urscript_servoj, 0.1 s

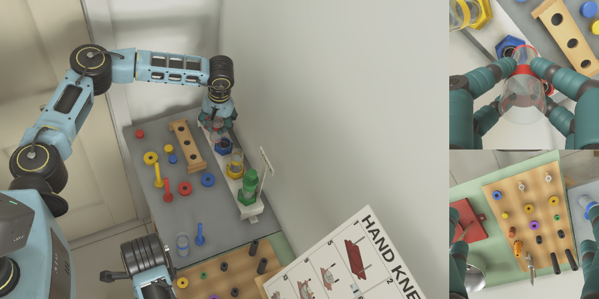R joints 92 13 -81 119 96 -97 17, 284 29 282, 0 0 -100, 0 100 0, 112, tips 19 -66 131, 19 66 131, -19 66 131, -19 -66 131. L joints 89 78 -97 81 -89 82 161, 460 511 180, 0 -1 -100, -93 38 0, 11, tips 19 13 130, 19 -14 131, -19 -15 131, -19 15 130. Torso joints 740. Base. Camera 359 -248 1308, 9 51 -85, 100 -8 5
servoj([1.6095, 0.2238, -1.4186, 2.0835, 1.6825, -1.6917, 0.2988]) # right
rq_move(0) # right
set_thumb([0.019, -0.066, 0.131]) # right
set_index([0.019, 0.066, 0.131]) # right
set_middle([-0.019, 0.066, 0.131]) # right
set_ring([-0.019, -0.066, 0.131]) # right
servoj([1.5570, 1.3572, -1.6965, 1.4097, -1.5472, 1.4334, 2.8069]) # left
rq_move(231) # left
set_thumb([0.019, 0.013, 0.130]) # left
set_index([0.019, -0.014, 0.131]) # left
set_middle([-0.019, -0.015, 0.131]) # left
set_ring([-0.019, 0.015, 0.130]) # left
set_torso([0.740])
set_base([0.000, 0.000, 0.0000])

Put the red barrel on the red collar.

servoj([1.5188, 1.3283, -1.6906, 1.1898, -1.5235, 1.4022, 2.8068]) # left
rq_move(255) # left
set_thumb([0.019, 0.005, 0.127]) # left
set_index([0.019, -0.001, 0.125]) # left
set_middle([-0.019, -0.002, 0.125]) # left
set_ring([-0.019, 0.001, 0.125]) # left
set_base([0.000, 0.000, -0.0001])
